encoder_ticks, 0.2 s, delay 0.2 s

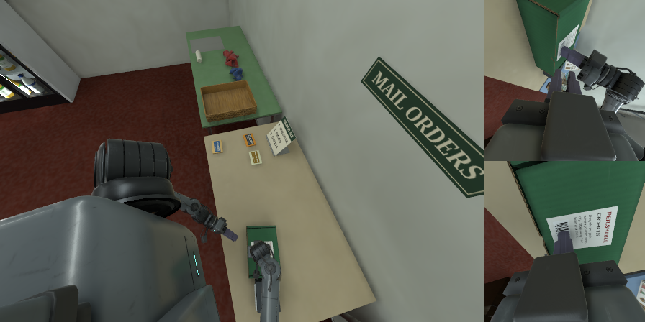R joints 11 10 -65 75 -37 -66 28, 244 12 102, 0 0 -100, 95 -32 0, 0. L joints -36 28 -29 84 -14 29 94, 157 108 154, 58 -73 -37, 40 -13 91, 14. Torso joints 771. Base. Head 70 62. Camera 182 60 1065, 16 44 -89, 94 -35 0
2176,2161,1303,2896,1630,1299,2364,0,1637,2364,1723,2999,1886,2374,3121,14,771,0,0,2048,2842,2756

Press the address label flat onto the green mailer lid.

2152,2165,1369,2958,1562,1242,2379,40,1637,2364,1723,3000,1886,2373,3121,14,770,0,0,2048,2842,2756
